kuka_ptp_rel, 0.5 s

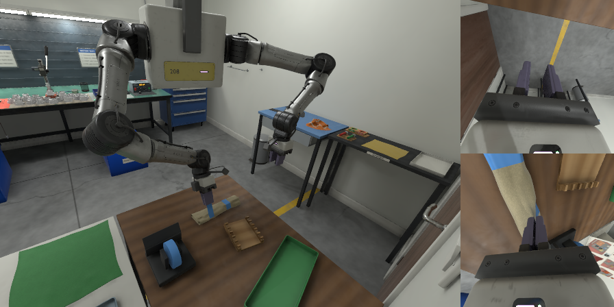R joints 57 17 -121 101 16 -69 18, 362 -25 72, 45 8 -89, 88 15 45, 1. L joints 83 56 -124 119 64 -59 -10, 379 280 209, 0 0 -100, -99 -14 0, 25. Torso joints 570. Base. Camera 938 -286 644, -75 45 -48, 47 88 8

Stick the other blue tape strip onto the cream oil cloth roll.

R: PTP_REL {A1 0.70, A2 -1.66, A3 -0.05, A4 -5.93, A5 19.26, A6 7.81, A7 -9.48}
R: GRIP(0.0)
